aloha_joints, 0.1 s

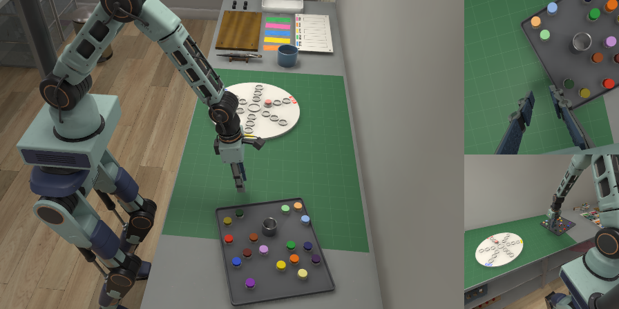R joints 9 34 1 113 3 23 -11, 525 -56 906, 18 1 -98, 2 -100 0, 35. Torso joints 401. Base. Camera 585 -940 1867, -7 72 -69, 99 10 0
[0.151, 0.590, 0.024, 1.974, 0.048, 0.400, -0.195, 0.26, 0.401, 0.000, 0.000, 0.000]

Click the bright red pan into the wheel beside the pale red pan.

[0.274, 0.594, 0.031, 1.969, 0.065, 0.395, -0.259, 0.26, 0.401, 0.000, 0.000, 0.000]
